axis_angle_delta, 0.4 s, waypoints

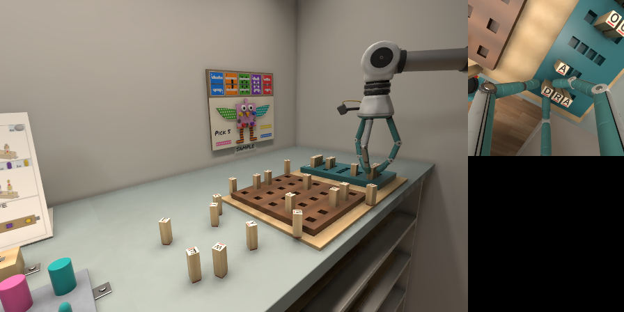R 478 -356 61, 0 -2 -100, 11 -99 2, 25, tips 0 -19 199, 16 9 199, -17 10 199. Base. Camera 183 303 258, 81 -53 -23, -56 -83 -5

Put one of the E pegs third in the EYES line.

position: -0.2 5.1 3.3; rotation: 0.06 -0.04 -1.00 1.3; gripper: 2.5; thumb: 0.0 0.0 0.0; index: 0.0 0.0 0.0; middle: 0.0 0.0 0.0
base: 0.0 0.0 0.0
